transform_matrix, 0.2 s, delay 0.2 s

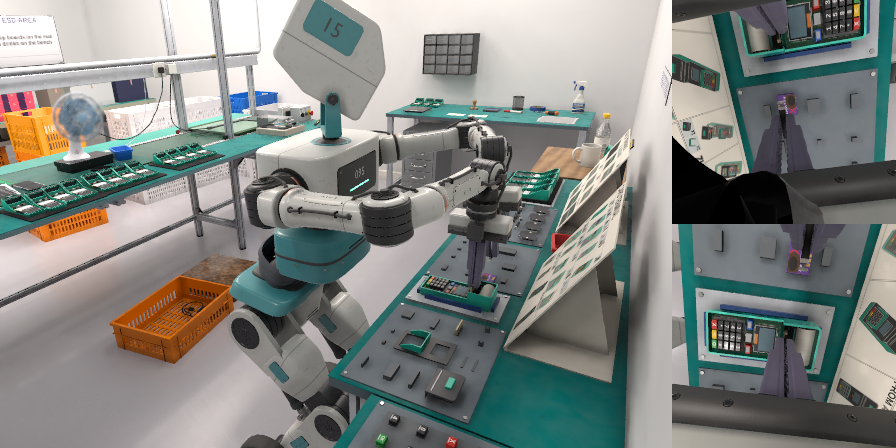R 451 -7 811, 0 0 -100, 100 -2 0, 2. L 458 121 834, 10 0 -100, -100 2 -10, 7. Base. Camera 659 -983 1361, -47 79 -39, 87 50 -3
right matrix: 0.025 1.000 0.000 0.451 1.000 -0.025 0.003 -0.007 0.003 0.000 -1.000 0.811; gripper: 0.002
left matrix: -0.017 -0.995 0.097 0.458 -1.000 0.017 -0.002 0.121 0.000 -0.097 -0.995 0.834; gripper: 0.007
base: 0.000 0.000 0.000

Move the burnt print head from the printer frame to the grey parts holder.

right matrix: 0.025 1.000 0.000 0.460 1.000 -0.025 0.003 -0.035 0.003 0.000 -1.000 0.840; gripper: 0.003
left gripper: 0.006
